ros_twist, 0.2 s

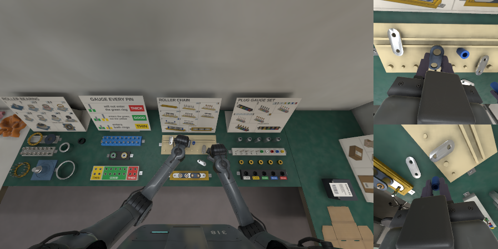R 328 -167 74, 0 0 -100, 86 -50 0, 21. L 415 21 54, 15 -2 -99, -17 -98 0, 32. Base. Head 0 69. Camera 216 0 950, 36 0 -93, 0 -100 0

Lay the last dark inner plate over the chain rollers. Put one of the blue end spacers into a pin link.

right_twist: {linear: {x: -0.201, y: 0.099, z: 0.077}, angular: {x: 0.00, y: 0.00, z: 0.00}}
right_gripper: {position: 0.014}
left_twist: {linear: {x: -0.109, y: 0.001, z: 0.036}, angular: {x: 0.10, y: 0.09, z: -1.13}}
left_gripper: {position: 0.024}
cmd_vel: {linear: {x: 0.000, y: 0.000}, angular: {z: 0.00}}
head: {pan: 0.00, tilt: 0.00}
